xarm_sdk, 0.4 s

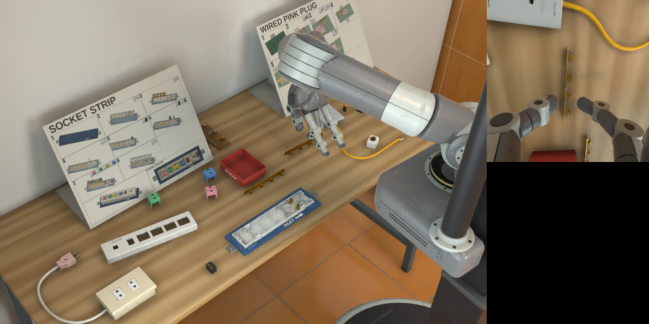R 574 9 68, -3 0 -100, -100 -1 3, 25, tips 0 -25 176, 30 124 157, 0 23 178, -30 124 157. Base. Camera -527 1008 1318, 60 -42 -68, -58 -82 0
arm.set_servo_cartesian([574.2, 8.6, 68.0, 178.2, -0.1, -89.3])
arm.set_gripper_position(142)
arm.move_thumb(0.0, -25.5, 175.6)
arm.move_index(30.3, 124.4, 157.3)
arm.move_middle(0.0, 23.3, 177.6)
arm.move_ring(-30.3, 124.4, 157.3)
base.move(0.0, 0.0, 0.0)

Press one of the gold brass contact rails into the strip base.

arm.set_servo_cartesian([575.8, 6.0, 58.4, 178.4, -0.2, -89.3])
arm.set_gripper_position(144)
arm.move_thumb(0.0, -25.6, 175.2)
arm.move_index(30.3, 124.9, 156.9)
arm.move_middle(0.0, 23.7, 177.7)
arm.move_ring(-30.3, 124.9, 156.9)
